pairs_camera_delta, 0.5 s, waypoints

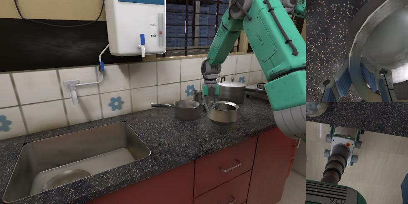R 575 -229 800, 3 95 31, 92 -15 37, 116. L 295 38 893, 7 95 31, 99 -2 -15, 4. Camera 1286, -3 -95 -31

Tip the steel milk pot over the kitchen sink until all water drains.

R: position x=+0 y=+0 z=-1 rotation rx=+0.1 ry=+0.0 rz=+0.0 | L: position x=-112 y=+16 z=-52 rotation rx=-0.5 ry=-8.3 rz=-3.1 grip=-4
